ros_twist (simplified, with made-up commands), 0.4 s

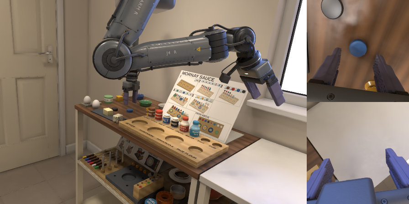R 373 -262 294, 61 -4 -79, 5 -99 9, 94. L 36 436 62, 0 0 -100, 80 59 0, 57. Base. Camera -137 -888 453, 22 94 -27, 98 -20 9

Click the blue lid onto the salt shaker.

right_twist: {linear: {x: 0.000, y: 0.000, z: 0.000}, angular: {x: 0.00, y: 0.00, z: 0.00}}
right_gripper: {position: 0.094}
left_twist: {linear: {x: 0.002, y: -0.001, z: -0.105}, angular: {x: -0.01, y: -0.01, z: 0.00}}
left_gripper: {position: 0.024}
cmd_vel: {linear: {x: 0.000, y: 0.000}, angular: {z: 0.000}}
